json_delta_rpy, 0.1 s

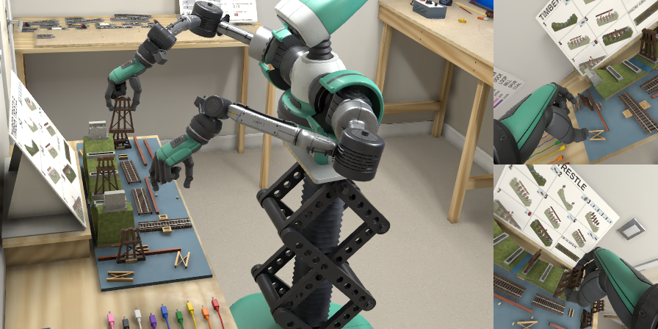R 568 -100 248, 5 0 -100, 100 -1 5, 28, tips 15 18 124, 14 77 125, 7 45 63, -10 43 56, -22 41 51. L 505 282 203, 0 0 -100, -100 0 0, 38, tips 15 -10 125, 15 -83 126, 6 -43 74, -10 -40 66, -21 -39 60. Base. Camera 777 1657 981, -28 -84 -46, -96 29 6

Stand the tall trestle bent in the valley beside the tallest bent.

{"right": {"position": {"x": 7.3, "y": 22.9, "z": -0.6}, "rotation": {"roll": -0.1, "pitch": -0.3, "yaw": 0.0}, "grip": 0.13}}
